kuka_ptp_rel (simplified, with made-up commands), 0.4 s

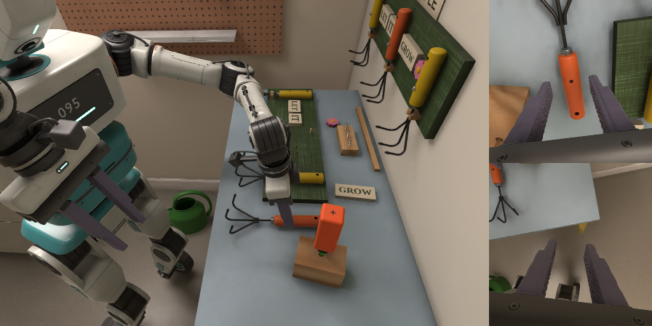R joints 112 46 -75 127 -77 96 -98, 376 -137 1134, 33 11 -94, 5 -99 -10, 40. L joints 72 25 -70 85 61 -98 -105, 562 148 919, 19 8 -98, -38 93 1, 52. Torso joints 381. Base. Camera 676 -282 1545, -33 62 -71, 90 43 -5

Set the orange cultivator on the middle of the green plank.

L: PTP_REL {A1 -3.00, A2 1.03, A3 -2.80, A4 3.03, A5 -1.63, A6 3.06, A7 3.17}
